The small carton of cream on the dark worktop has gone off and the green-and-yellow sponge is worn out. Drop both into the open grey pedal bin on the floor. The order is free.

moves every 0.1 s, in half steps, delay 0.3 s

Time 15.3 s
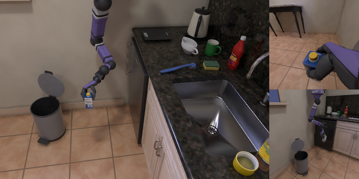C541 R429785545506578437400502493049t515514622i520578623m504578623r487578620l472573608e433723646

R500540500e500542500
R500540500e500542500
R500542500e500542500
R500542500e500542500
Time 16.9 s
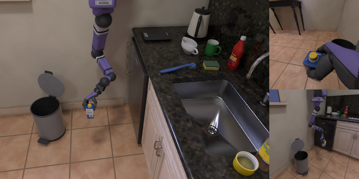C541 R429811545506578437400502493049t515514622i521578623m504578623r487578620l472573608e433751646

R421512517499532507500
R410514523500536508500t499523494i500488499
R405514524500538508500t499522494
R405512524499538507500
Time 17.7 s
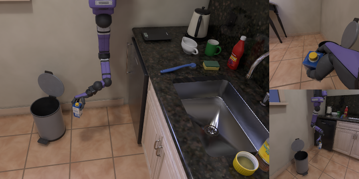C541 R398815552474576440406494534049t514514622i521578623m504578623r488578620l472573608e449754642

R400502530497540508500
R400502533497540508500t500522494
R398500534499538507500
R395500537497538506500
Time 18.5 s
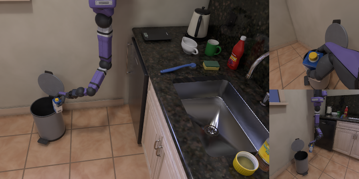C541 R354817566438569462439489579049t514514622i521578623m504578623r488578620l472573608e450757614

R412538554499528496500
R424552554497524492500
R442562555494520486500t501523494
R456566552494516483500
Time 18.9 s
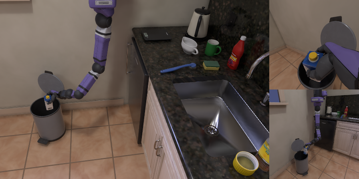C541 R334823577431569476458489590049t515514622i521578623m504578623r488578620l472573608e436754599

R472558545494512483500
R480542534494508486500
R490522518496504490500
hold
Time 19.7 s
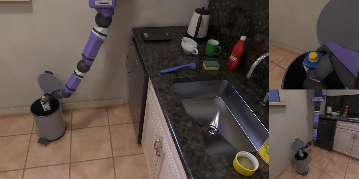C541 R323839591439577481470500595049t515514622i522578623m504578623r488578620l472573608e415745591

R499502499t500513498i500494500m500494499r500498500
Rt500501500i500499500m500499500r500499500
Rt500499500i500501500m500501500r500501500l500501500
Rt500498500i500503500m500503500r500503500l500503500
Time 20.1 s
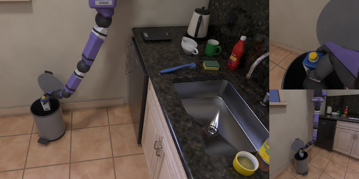C541 R323839591439577481470500595049t515514622i522578623m504578623r488578620l472573608e414745591

Rt501497500i500504500m500504500r500504500l500505499
R501500501t501494500i500507500m500507500r500507500l500511498
Rt500488499i500513498m500513499r500514500l500516496
Rt500483499i500518496m500519499r500520499l500516495
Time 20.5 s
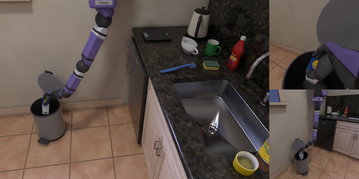C541 R323839590439577481470500595055t515511623i522581623m504581624r487581620l472576608e414745590

Rt500484499i500516496m500518499r500515500l500515494
Rt500491500l500510495
Rm500505500l500507496
Rr500503500
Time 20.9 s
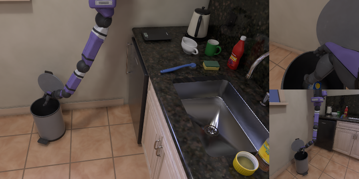C541 R323839591439577481470500596091t515494622i522600620m504600623r487600620l472595602e414745591

R510500490501496501500r500503499
R533500467503488506500
R561500448504478507500
R581494436506470508500r500501500
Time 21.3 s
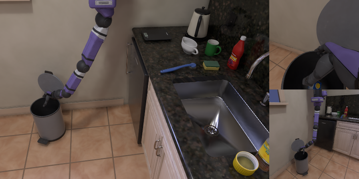C541 R323839590439577481469499595093t515490622i522603619m504605623r487604620l472602598e415746591

R588488435506466511500
R590482435504466510500
R592478436503464508500
R593474441501464507500
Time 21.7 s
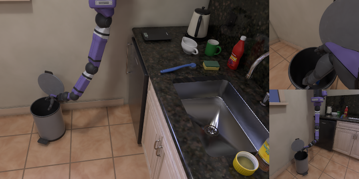C541 R338838577439574472452493587093t515490622i522603619m504605623r487606619l472602598e434754598

R593470449501462507500
R593466449500462506500
R593462452499462504500
R593460452499460501500
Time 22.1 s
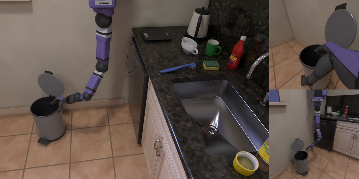C541 R358832564444572458432489572093t515490622i522603619m504605623r487606619l472602598e449757612

R592458456497460500500
R590454458499460499500
R590450458497460497500
R592448456497458497500
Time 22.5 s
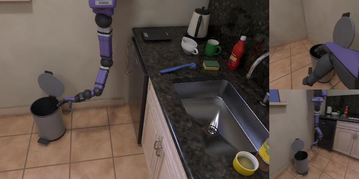C541 R378824554457571444415488551093t515490622i522603619m504605623r487606619l472602598e454757629

R593448460497458497500
R592448462499460496500
R590446463497460494500
R590444463497460494500
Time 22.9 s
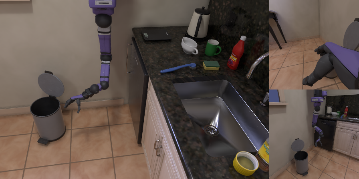C541 R398813545476571433404490524093t515490622i522603619m504605623r487606619l472602598e450754643

R592444467499460496500
R593444469499462496500
R595444470497462494500
R596444472497462494500
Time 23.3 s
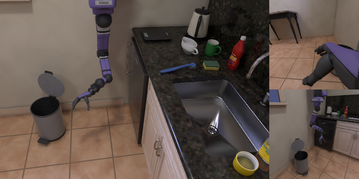C541 R418802538497571429400493497093t515490622i522603619m504605623r487606619l472602598e441751650

R596444474496462496500
R596442477496464496500
R588448483497468497500
R572458487497474497500
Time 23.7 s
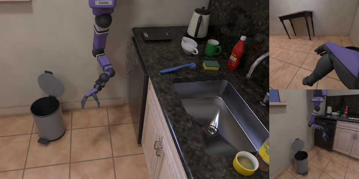C541 R439790533519569430405496471093t515490622i522603619m504605623r487606619l472602598e432750649

R549472493499482499500
R523486497500490497500
hold
R499500501500500500500
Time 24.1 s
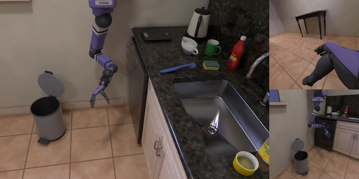C541 R454781530533568434412497453093t515490622i522603619m504605623r487606619l472602598e428750645

hold
hold
hold
hold
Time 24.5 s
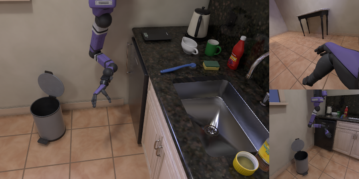C541 R455780530534567434412497452093t515490622i522603619m504605623r487606619l472602598e428750646

R500492500e500490503
R500480500e500478503
R500468500e500468500
R500460500e500462500
R501450499e500458500
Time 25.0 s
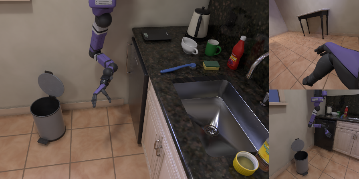C541 R455778530534567434412497452093t515490622i522603619m504605623r487606619l472602598e428748646

R500446500e500456497
R500450500e500456500
R500454500e500456500
R500456500e500456500
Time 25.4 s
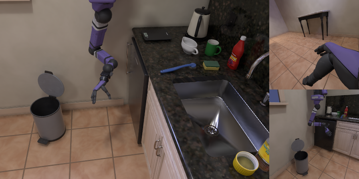C541 R455768530534567434412497452093t515490622i522603619m504605623r487606619l472602598e428739646

R500454500e500456500
R500458500e499456501
R500458500e499456501
R500458500e499456501
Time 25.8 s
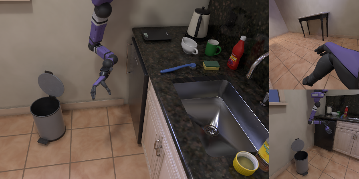C541 R455758530534567434412497452093t515490622i522603619m504605623r487606619l472602598e428730645

R500456500e500456500
R500456500e500456500
R500458500e499456501
R500456500e499456501
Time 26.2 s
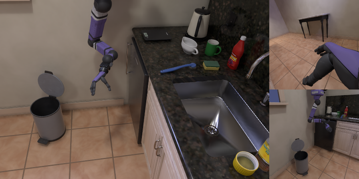C541 R455749530534567434412497452093t515490622i522603619m504605623r487606619l472602598e428721645

R500456500e499456501
R500456500e500456500
R500456500e500456500
R500458500e499456501
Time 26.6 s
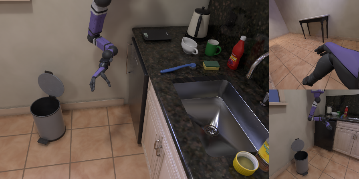C541 R455740530534567434412497452093t515490622i522603619m504605623r487606619l472602598e428711646

R500464500e500456503
R500476500e499462504
R500486500e500478503
hold
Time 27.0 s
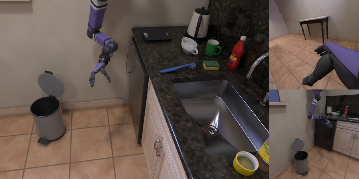C541 R455731530534567434412497452093t515490622i522603619m504605623r487606619l472602598e428702646

hold
R528484494499490499500
R558470487499480499500
R579458483499474499500
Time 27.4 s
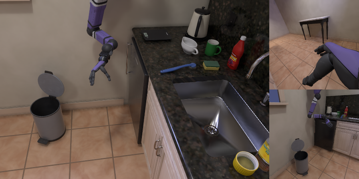C541 R455730530534567434412497452093t515490622i522603619m504605623r487606619l472602598e428699646

R589450482496470499500
R596446483496468499500
R598446487496468499500
R598446490494468497500
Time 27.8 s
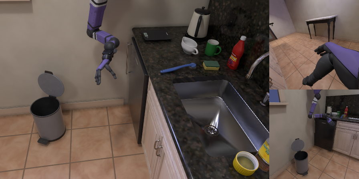C541 R470722527545566440422497438093t515490622i522603619m504605623r487606619l472602598e429701641

R595448493494468497500
R598446496496468499500
R599446497496468499500
R600448501494468497500
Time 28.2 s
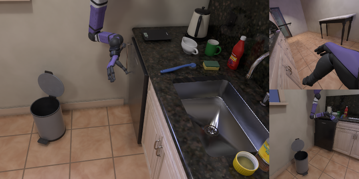C541 R491711525559563450438495422093t515490622i522603619m504605623r487606619l472602598e434704633

R596450506494470497500
R599452508496470499500
R602454511496470499500
R603458513497468500500
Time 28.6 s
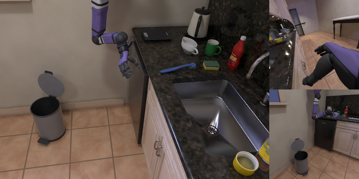C541 R512700526570561462457493410093t515490622i522603619m504605623r487606619l472602598e442706625

R603462515496470501500
R606464515496472501500
R607470517497472503500
R607474517499472504500
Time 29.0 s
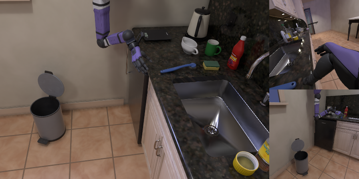C541 R534691529576560476478490403093t515490622i522603619m504605623r487606619l472602598e453707617

R609478518497472506500
R610484520497474506500
R610488520499476507500
R610492520497478508500
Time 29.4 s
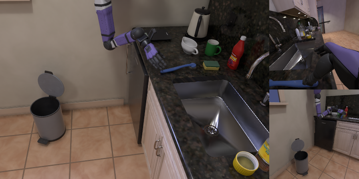C541 R557686533577563491498488401093t515490622i522603619m504605623r487606619l472602598e467705609

R612494518497478508500
R610498520497478508500
R612500521496478510500
R612504524497478511500
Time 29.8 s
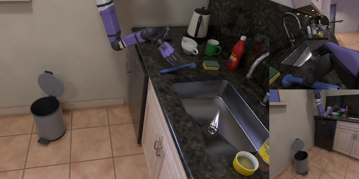C541 R581684538574567502515486402093t515490622i522603619m504605623r487606619l472602598e481701602

R612506524497478511500
R609508524496478510500
R607508525496480510500
R589510524497482508500
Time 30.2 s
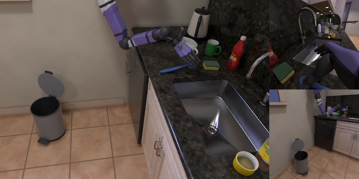C541 R604685543567573512532486406093t515490622i522603619m504605623r487606619l472602598e495694597

R568508520497486506500
R533506510499492504500
R511502503
hold
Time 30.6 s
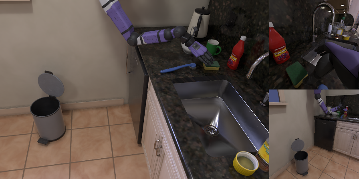C541 R623686548560578518545486412093t515490622i522603619m504605623r487606619l472602598e507685594

hold
R518518518
R538538538
R551552548500498500500
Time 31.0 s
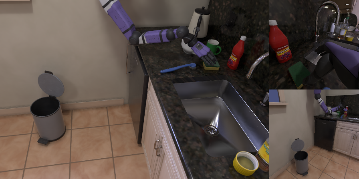C541 R624687549559578519546486413093t515490622i522603619m504605623r487606619l472602598e508684594

R550558538
R538560524
R528552517
R516540507
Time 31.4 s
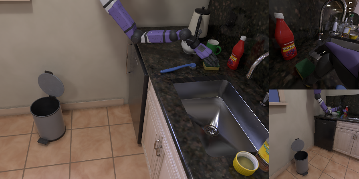C541 R633697557559578520547486413093t515490622i522603619m504605623r487606619l472602598e512682598

R507528504
R503514503
hold
hold
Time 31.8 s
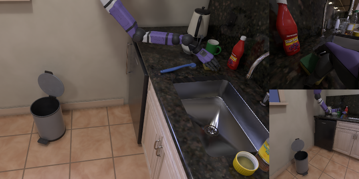C541 R637705559559578519547486413093t515490622i522603619m504605623r487606619l472602598e514681599

hold
Rt500504500i500496501m500496500r500496500l500497502
Rt500512500i499489503m500488500r500488500l500492504
Rm500488500r500488500l500491504
Rt500510500m500488500r500489500l500492504
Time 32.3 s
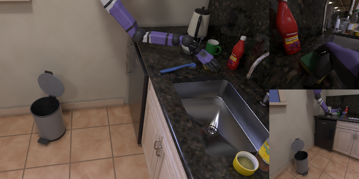C541 R637706559559578519547486413093t515490622i522603619m504605623r487606619l472602598e514681599

Rt500511500i500492502m500488500r500489500l500495502
Rt500511500i500485501m500488500r500489500l500495502
Ri500484501m500488500r500489500l501492502
Rt500507500m500489500r500490500
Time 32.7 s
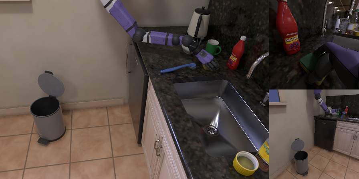C541 R637706559559578519547486413074t515503622i521593622m504591623r487591620l472592603e514681599

Rt500504500i500495500m500495500r500495500l500493502
R499502501t500495500m500495500r500496500
Rl500495501
Ri500496500
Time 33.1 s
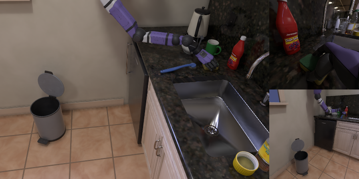C541 R637706559559578519547486413056t515509622i521581623m504579623r487578620l473583606e514681599

Rm500497499l500497501
hold
hold
hold
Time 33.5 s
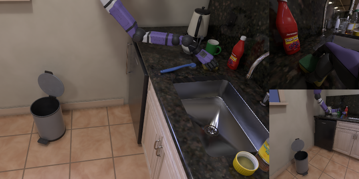C541 R637706559559578519547486413061t515503622i521580623m504577624r487575620l472578607e514681599

Rt500504500i500501500m500499500r500498500l500498500
Rt501518499i500493500m500495499
Rt502533495i499485499m500490498
Rt503543488i499477496m500485496r500498500l500498500
R500498500t503539487i499476495m500483496r500494500l500495500
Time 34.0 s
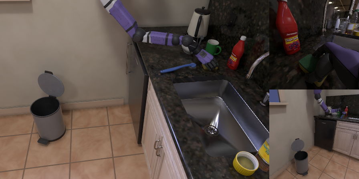C541 R637706559559578519547486413060t515504623i521581623m504577623r487574620l472576607e514681599

R500482500t503528490m500485496r500492499l500493500
R496462496500502500500t501515495i500485497m500487497r500490499l500492500
R480436477501508496500t500507499i500490499m500489499r500490499l501492500
R459424456503514494500t500504500i500493500m500491499r500491500l501494500
